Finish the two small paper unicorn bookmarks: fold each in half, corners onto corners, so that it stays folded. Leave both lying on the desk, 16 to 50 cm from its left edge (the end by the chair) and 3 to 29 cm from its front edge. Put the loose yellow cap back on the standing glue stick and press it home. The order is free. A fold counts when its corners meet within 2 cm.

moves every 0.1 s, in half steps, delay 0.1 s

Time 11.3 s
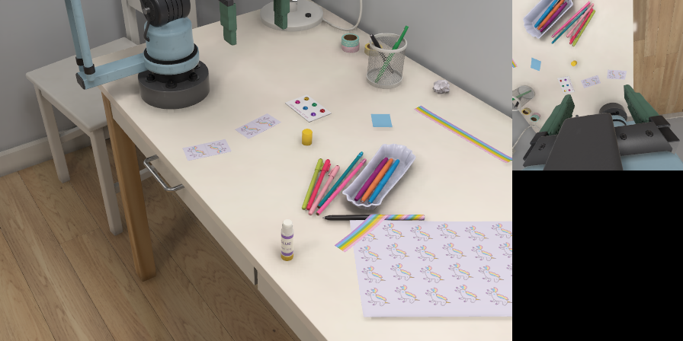C538 R496636516500600500416500446094

hold
R488512501500502500500
R472532502500504500500
R456558503500508500500
R449582503500510500500
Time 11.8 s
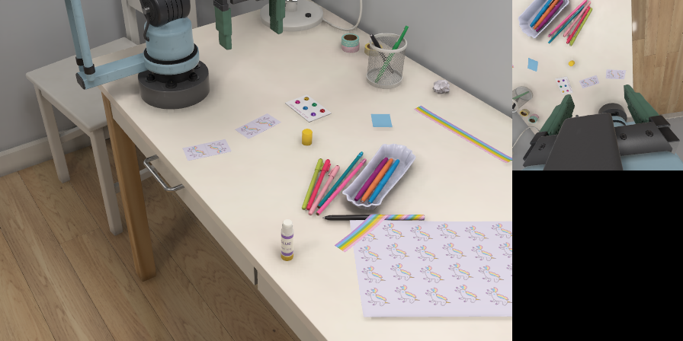C538 R492639516500600500415500447094

R447598504500512500500
R447606504500512500500
R452606504501512502500
R456606503501512502500
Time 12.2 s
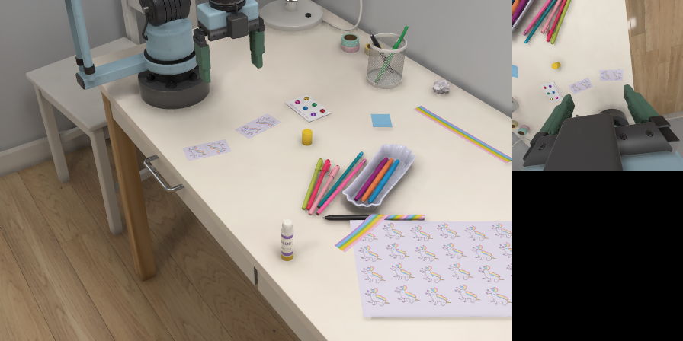C538 R483657517501600500411501454094

R458610502501514502500
R461608503498514501500
R462610501498512501500
R465610502500512500500
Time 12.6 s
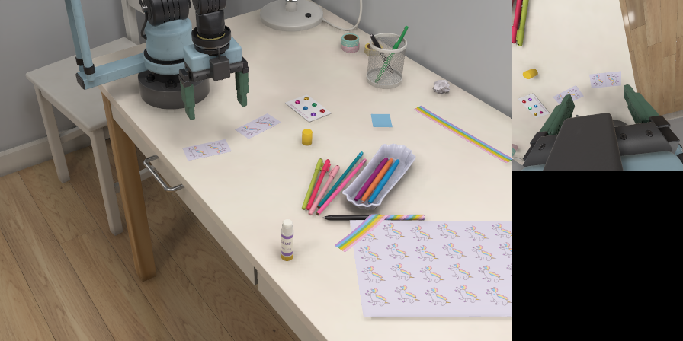C538 R475678517500600500408500462094

R472598502500510500500
R482578502500508500500
R491546501
R497520502501504502500
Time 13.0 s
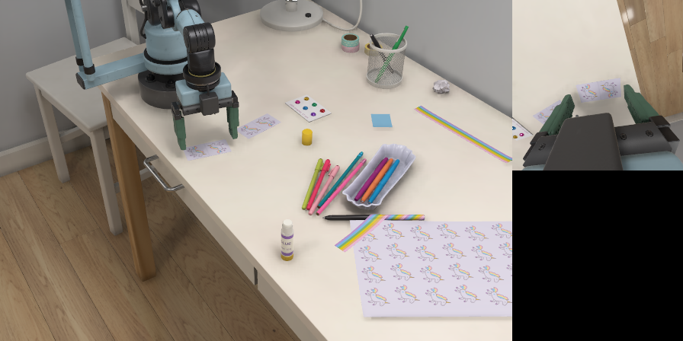C538 R470695517500600500406500467094

hold
hold
R500500500
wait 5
R498504501
R497508502
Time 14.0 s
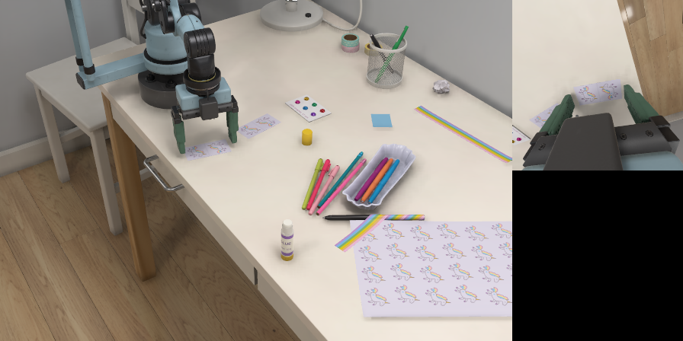C538 R470697518500600500405500468094

R495512503
R497512502
R498510501
R500508500
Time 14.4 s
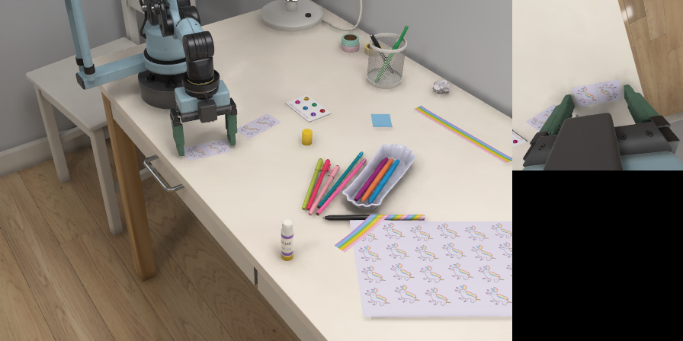C538 R469699518500600500405500468094

hold
R500504500
hold
R500504500
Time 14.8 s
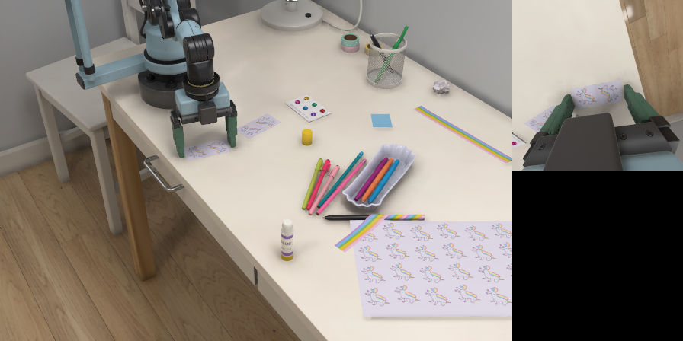C538 R469700518500600500405500468094

hold
hold
R500502500
hold
R500500500
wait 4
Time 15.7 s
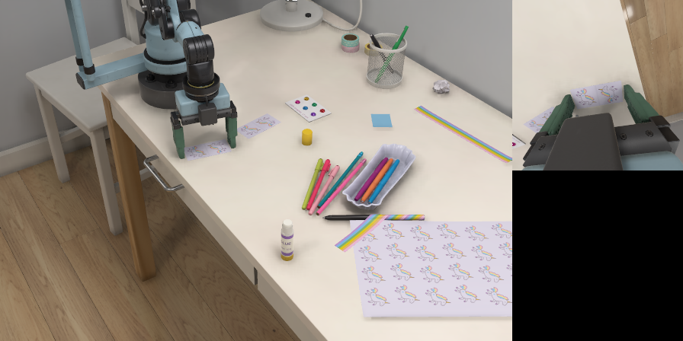C538 R469700518500600500405500468094

hold
R500500500500500500482
hold
hold
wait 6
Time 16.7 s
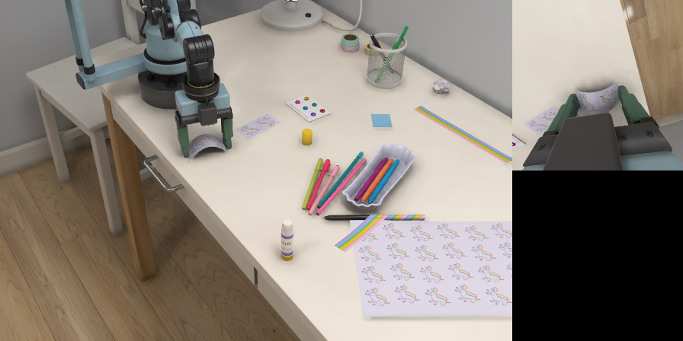C538 R469700518500600500405500468076

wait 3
R500500500500500500490
R499500503500500500490
R499500503500500500490
hold
hold
R500500500500500500490
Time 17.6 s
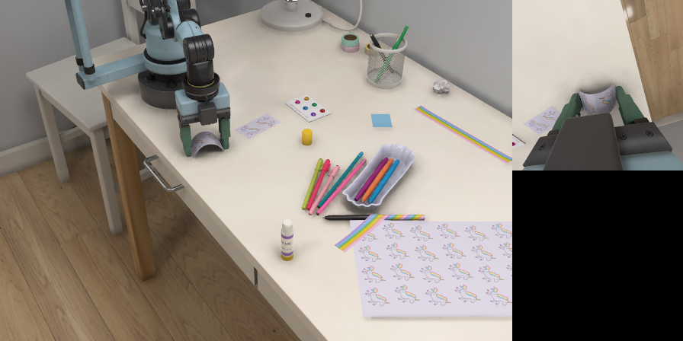C538 R469700519500600500405500468066

R500500500500500500490
R500500500500500500490
hold
R500500500500500500490
R500500500500500500490
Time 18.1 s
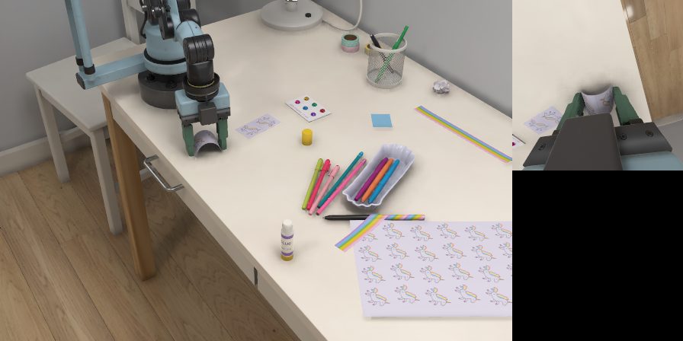C538 R469700519500600500405500468056

R500500500500500500490
R500500500500500500490
R500500500500500500490
hold
R500500500500500500490
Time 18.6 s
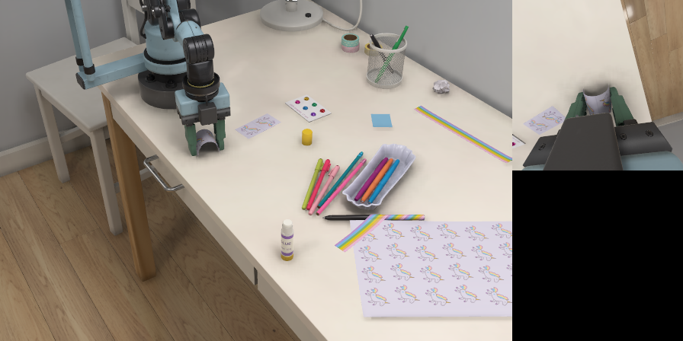C538 R469700519500600500405500468039

R500500500500500500490
R500500500500500500490
R500500500500500500490
R500500500500500500490
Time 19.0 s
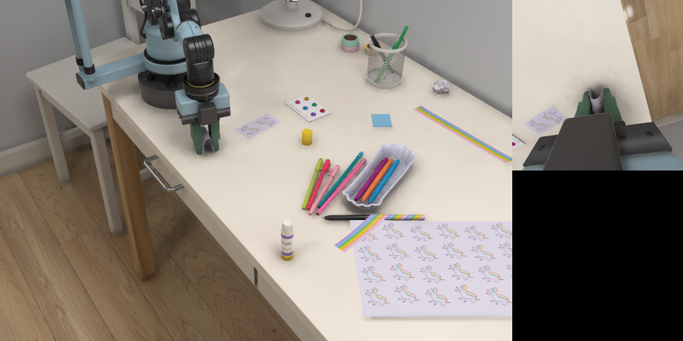C538 R469700519500600500405500468024

R500500500500500500492
R500500500500500500493
hold
hold
R493492504495500511500
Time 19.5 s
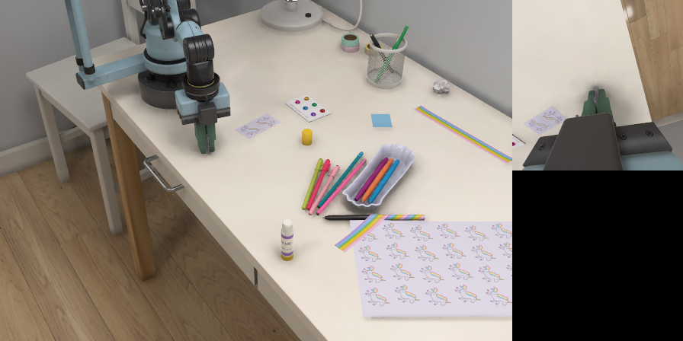C538 R469700519500600500405500468006

R488484511491498523500
R482480517488498532500
R480486521488500532500
R477490523488500532500
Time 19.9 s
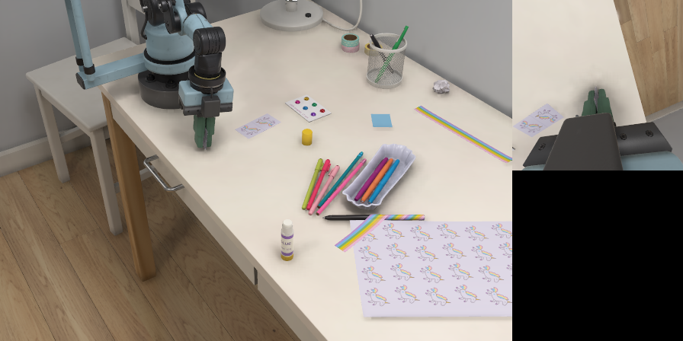C538 R467697521485599495407484468006

R475494524491500533500
R477498523491500533500
R479500519490500531522
R486502515493500522500
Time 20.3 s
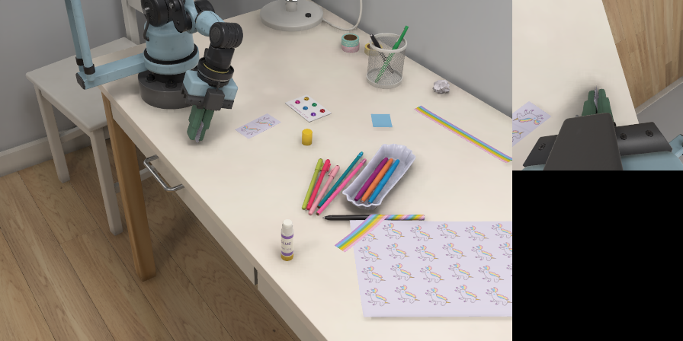C538 R463696525465593488412463470006

R495504506497500509500
hold
R500502500
hold
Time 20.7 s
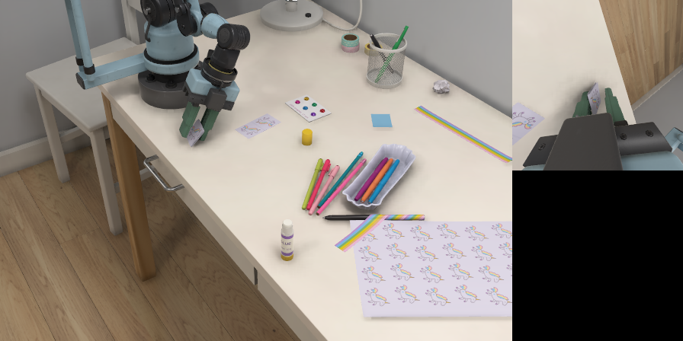C538 R461697526459590486415457471028

hold
hold
hold
hold
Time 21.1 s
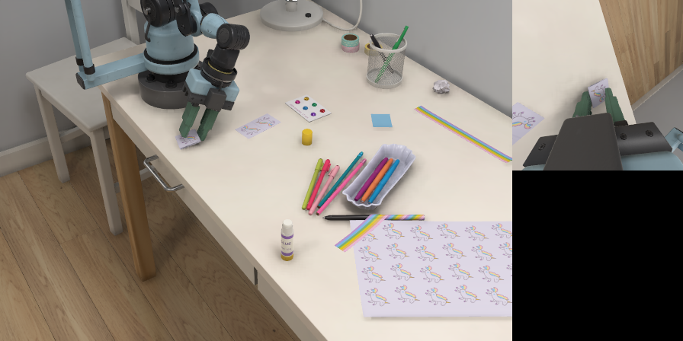C538 R461697526459590486415457471028

hold
R506500501
R515498504
R527498508
R535496512
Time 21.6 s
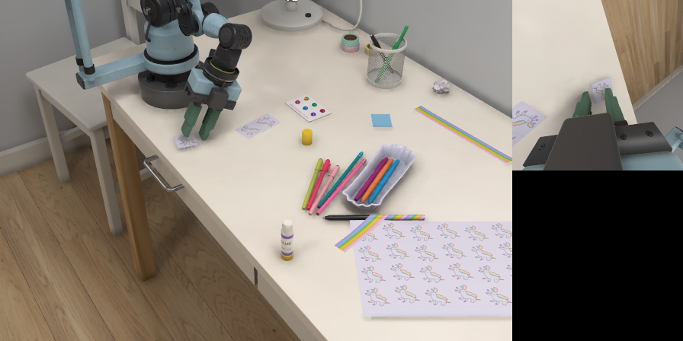C538 R463697527459590486415457471028

R542494515
R545490516502498499540
R549476515506490491540
R550464517511482480540
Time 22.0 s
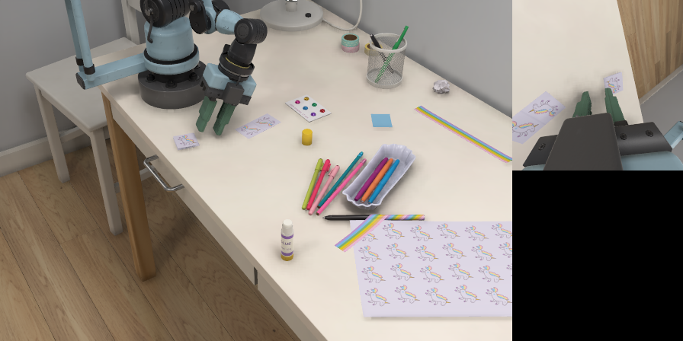C538 R471695529459590486415457470028

R557464520515476473540
R563478522515474473540
R571492522515474473540
R571504522515474473527
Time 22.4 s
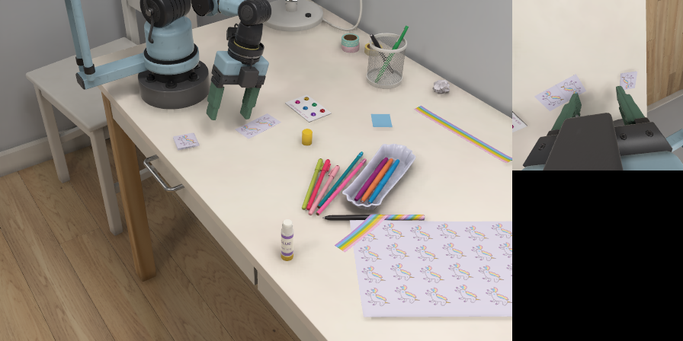C538 R482690533476596489415474454074

R568518522516474470500
R560528520515474473500
R543534514513478477500
R524532508509484484500
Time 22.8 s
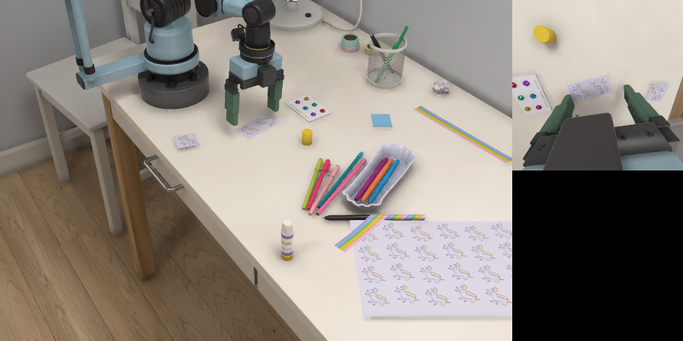C538 R494693537494600497421494439094

R509520503505492489500
hold
hold
hold
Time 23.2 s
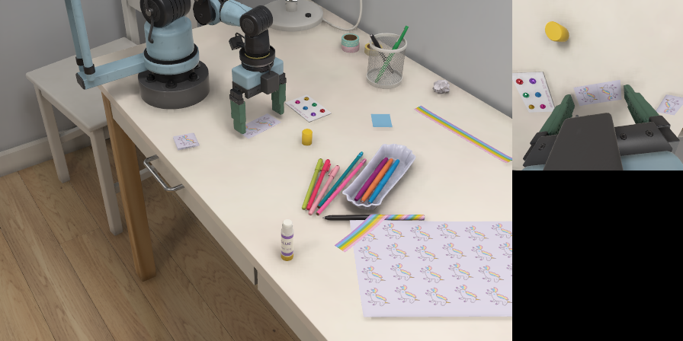C538 R496697538501600500425500434094

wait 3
R498502501
R497506502
R495510503
R497512502
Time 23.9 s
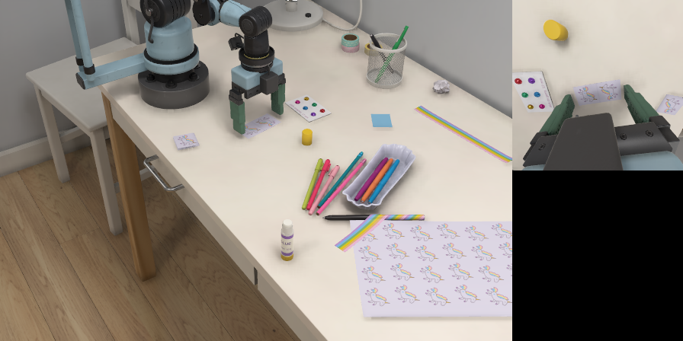C538 R495697538501600500424500434094

R498512501
R500510500
R500508500
R500506500
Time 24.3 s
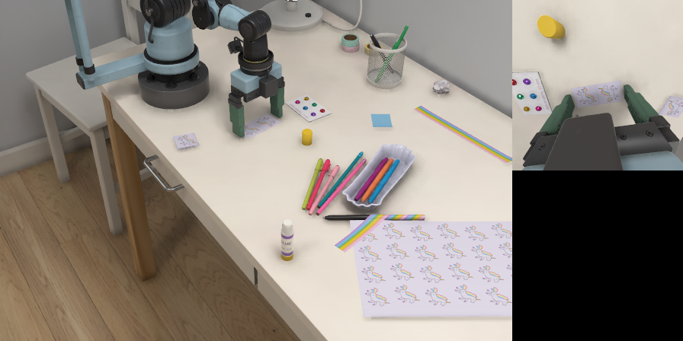C538 R495699538501600500424500434094

hold
R500502500
R500502500
hold
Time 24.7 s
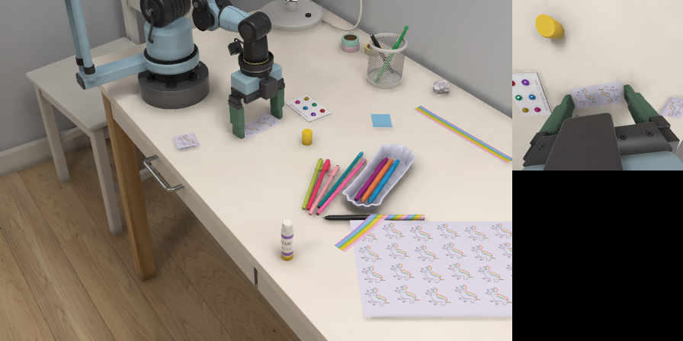C538 R495700538501600500424500434094

R500502500
R500500500
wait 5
R500500500500500500482
hold
hold
hold
hold
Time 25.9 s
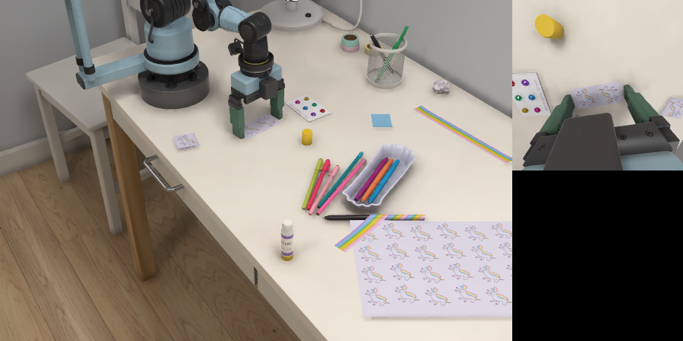C538 R495700538501600500424500435094

hold
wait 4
R498500501500500500490
R498500501500500500490
R498500501500500500490
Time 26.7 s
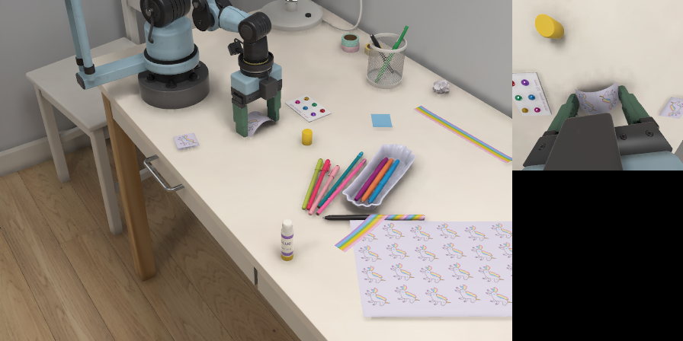C538 R495700538501600500424500434076

hold
R500500500500500500490
R500500500500500500490
R500500500500500500490
hold
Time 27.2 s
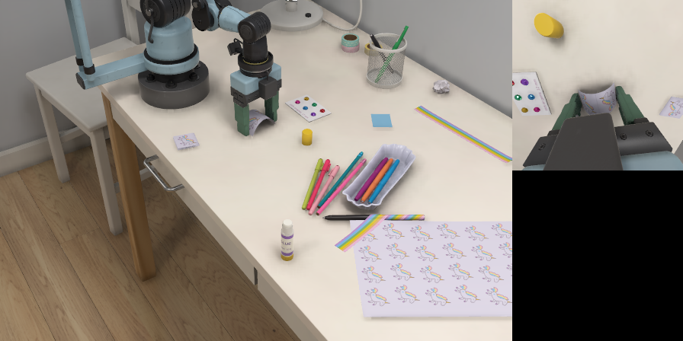C538 R495700538501600500424500435066

R500500500500500500490
R500500500500500500490
R500500500500500500490
hold
hold
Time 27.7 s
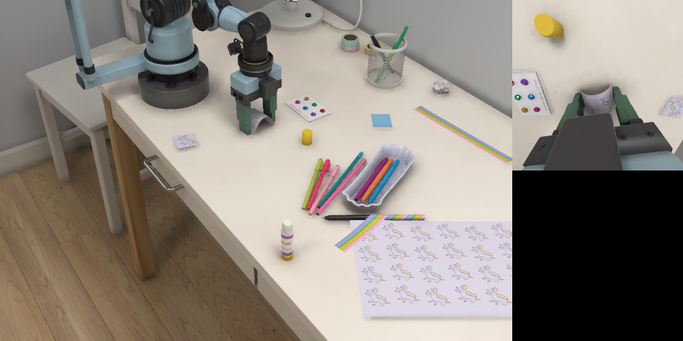C538 R495700538501600500424500435054

R500500500500500500490
R500500500500500500490
R500500500500500500490
R500500500500500500490
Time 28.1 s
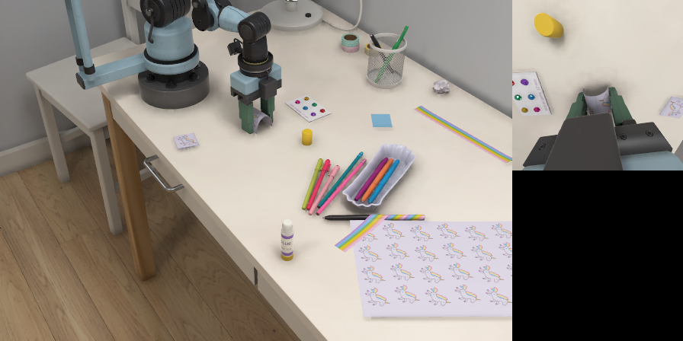C538 R495700538501600500424500435037

R500500500500500500490
R500500500500500500490
R500500500500500500490
R500500500500500500490
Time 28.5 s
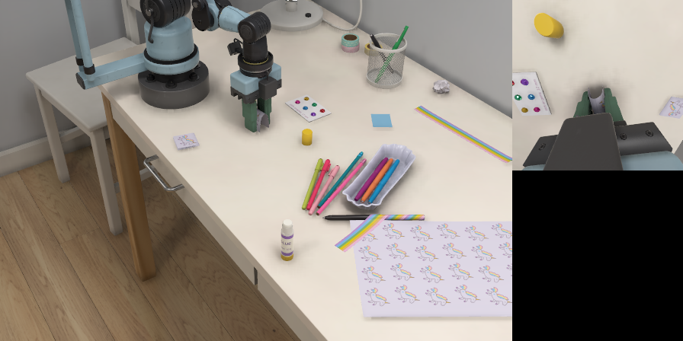C538 R495700538501600500424500435026

R500500500500500500490
R500500500500500500492
R500500500500500500492
R500500500500500500492
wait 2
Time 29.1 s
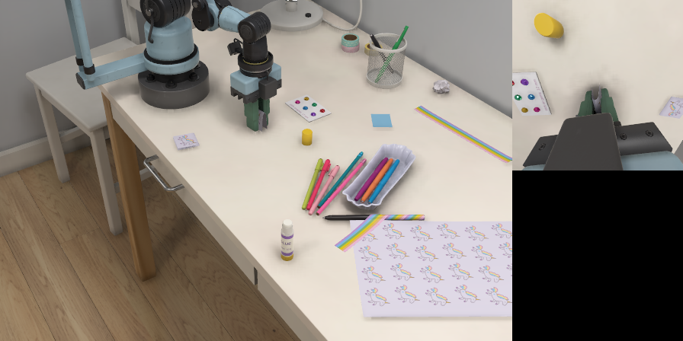C538 R495700538501600500424500435016

R500500500500500500495
hold
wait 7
R497492502492500510500
R493486504485500520500
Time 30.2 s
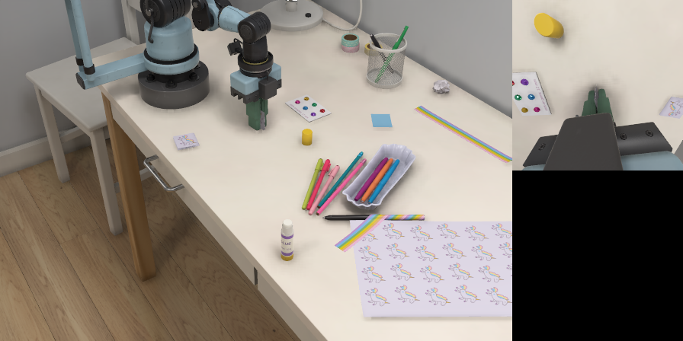C538 R495700538501600500424500435006

R490482510477500527500
R485486510476502526500
R482488512476502526500
R480492513477502527500
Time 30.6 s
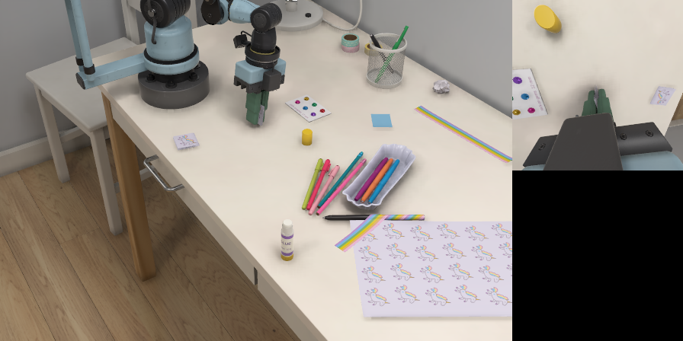C538 R493697540486598488426482436006

R483496514477500527500
R485502513479500526522
R488504508488500518500
R495504503
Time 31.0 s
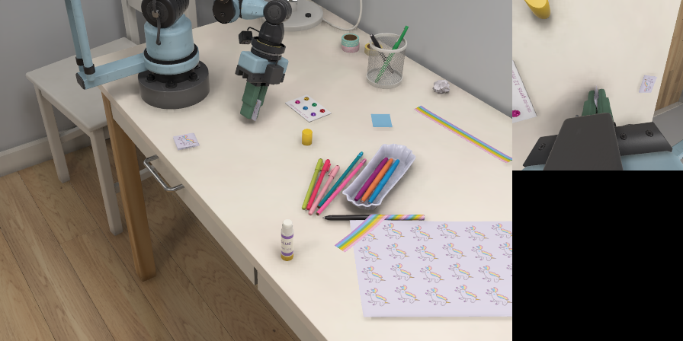C538 R490696542470592474430460440006

R498502501
R500502500500500500500
hold
R500500500
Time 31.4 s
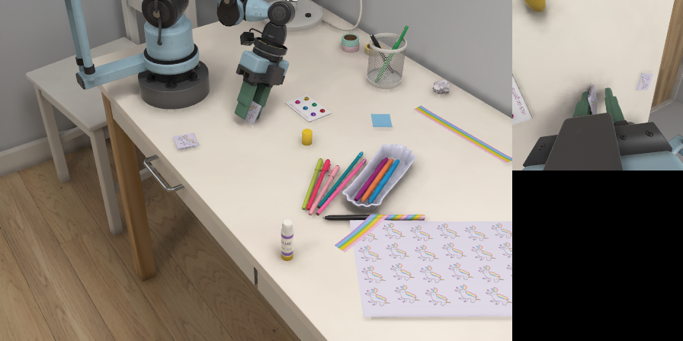C538 R489697543467590472432456441028

hold
hold
hold
R505500504
R511500509
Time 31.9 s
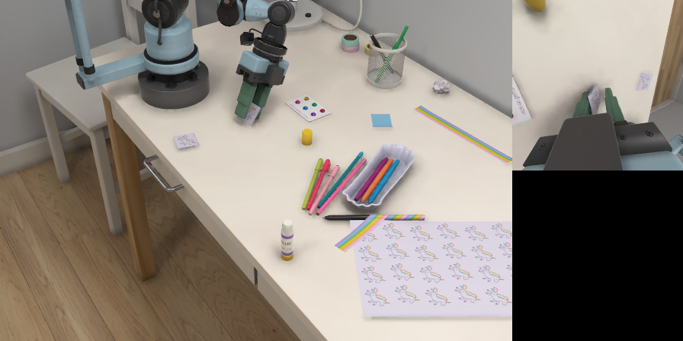C538 R489697543467590472432456442028

R521498517
R528496524
R535494530
R538488527501500497520
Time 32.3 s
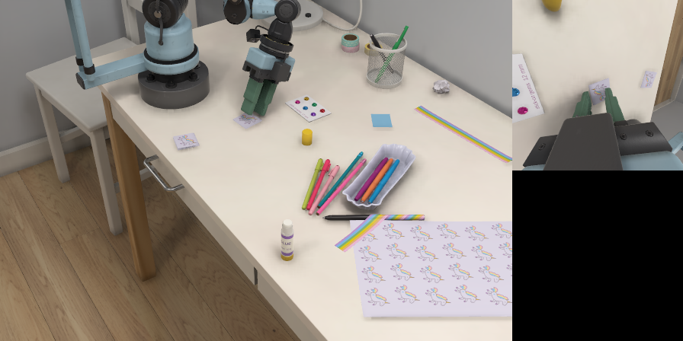C538 R493696546467590472432456441028

R549468498505498487500
R559452462513496472500
R568452430517494464500
R573466412516494460500
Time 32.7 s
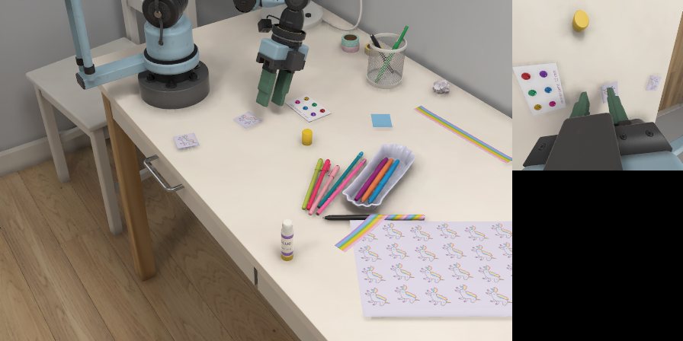C538 R503690545477594476428467439042

R576486402516494460500
R573498405515494461500
R557512423512494468500
R539520447508496476500
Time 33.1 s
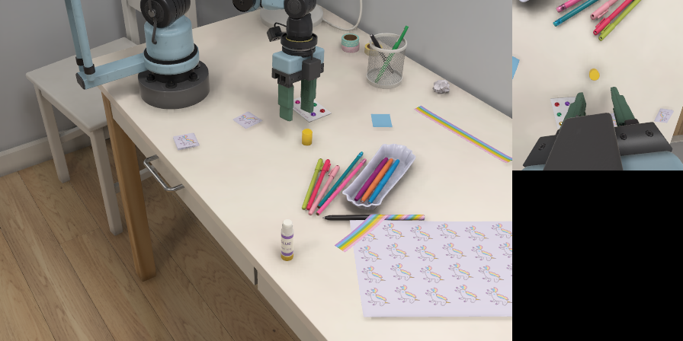C538 R516688528501599486426491434048

R520520472504498485500
hold
hold
hold
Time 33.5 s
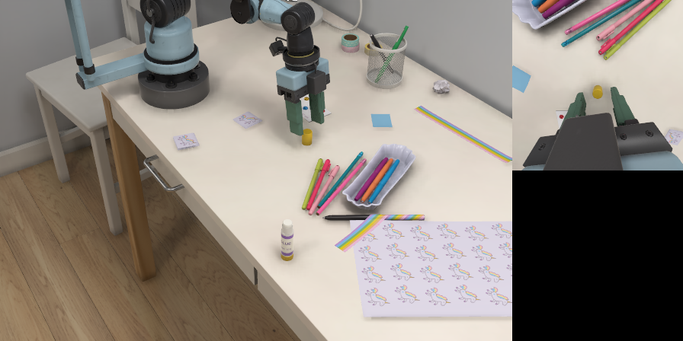C538 R520690523510599489426500433048

hold
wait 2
R500510500
R500520500
R500530500
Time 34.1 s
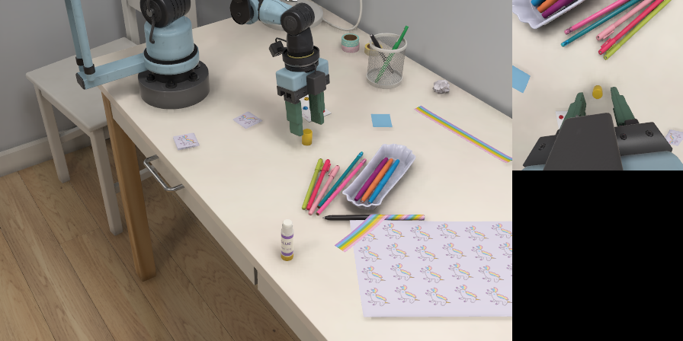C538 R520691523510599489426500433048

R500532500
R500528500
R500522500
hold
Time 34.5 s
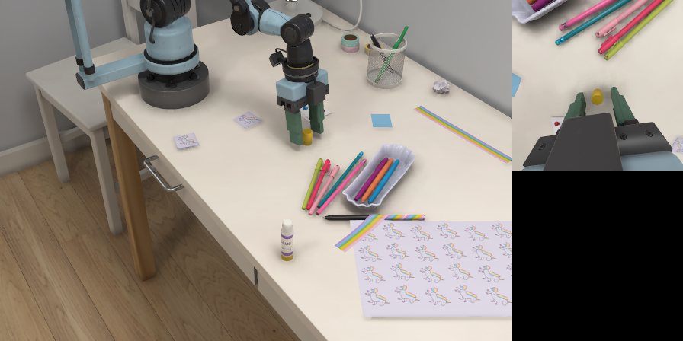C538 R520697523510599489426500433048

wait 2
R500500500500500500460
R500500500500500500460
R500500500500500500460
hold
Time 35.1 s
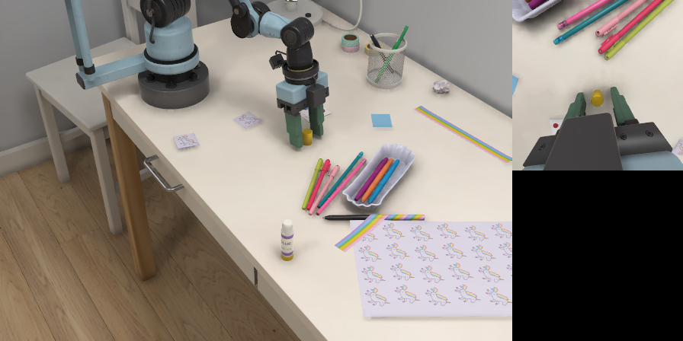C538 R520698523510599489426500433048

R500500500500500500460
hold
hold
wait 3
R500474493
